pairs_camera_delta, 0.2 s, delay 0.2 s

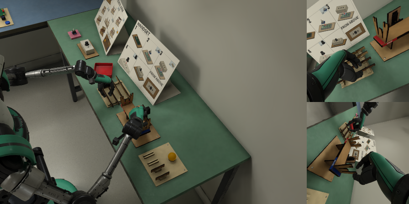R -43 85 1390, 49 23 84, -42 -78 46, 7, tips 15 31 124, 15 63 125, 6 43 73, -10 40 65, -21 40 58. L -249 -42 1621, 5 77 63, -88 33 -34, 14, tips 15 -32 125, 23 -61 125, 6 -61 125, -10 -40 66, -22 -39 60. Base. Camera 1266, 4 -66 -75

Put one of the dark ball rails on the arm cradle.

R: position x=-6 y=+49 z=-58 rotation rx=+2.4 ry=+2.8 rz=-3.0 grip=+1 thumb thumb_x=+0 thumb_y=+0 thumb_z=+0 index index_x=+0 index_y=+0 index_z=+0 middle middle_x=+0 middle_y=+0 middle_z=+1 ring ring_x=+0 ring_y=+0 ring_z=+1 little little_x=+1 little_y=-1 little_z=+2 | L: position x=+0 y=+0 z=+0 grip=+1 thumb thumb_x=+0 thumb_y=+0 thumb_z=+0 index index_x=+1 index_y=+0 index_z=+0 middle middle_x=+0 middle_y=+0 middle_z=+0 ring ring_x=+0 ring_y=+0 ring_z=+0 little little_x=+0 little_y=+0 little_z=+0 | base forward=+0 left=+0 turn_left=+0.0
